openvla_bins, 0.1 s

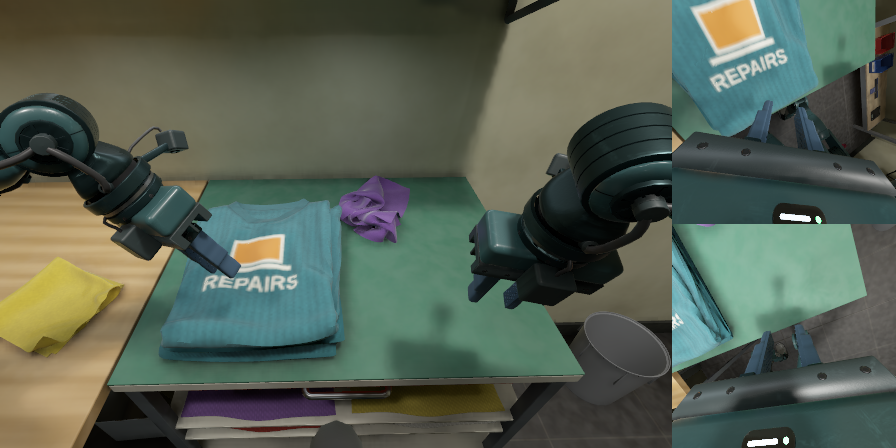R 186 82 387, -4 58 81, 98 17 -7, 31. L -147 51 416, 47 62 63, 77 5 -63, 32. Base. Head 0 40. Camera 1283, 0 -77 -64

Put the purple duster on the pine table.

128 128 128 128 128 128 73 128 128 128 128 128 128 74 132 122 128 128 128
